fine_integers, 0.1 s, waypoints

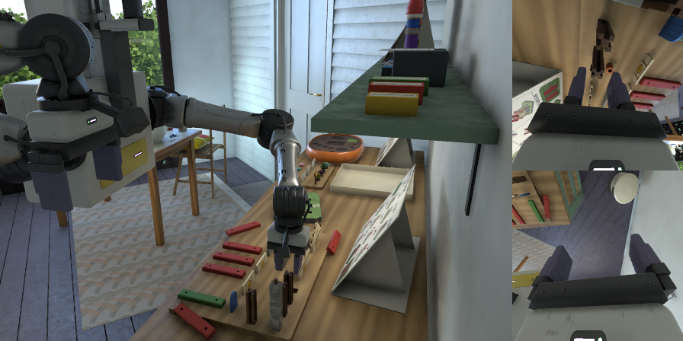R 312 -413 501, 0 0 -100, 0 -100 0, 94. L 499 27 130, 0 0 -100, -100 9 0, 36. Base. Camera 664 -821 690, -26 91 -34, 96 27 -2
31191,-41339,50106,31413,-11,4,9400,49874,2739,12972,21134,-23244,-45,3621,0,0,0

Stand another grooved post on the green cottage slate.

31172,-41329,50034,31411,-9,0,9400,49874,2739,11472,21101,-23258,52,3621,-10,12,6
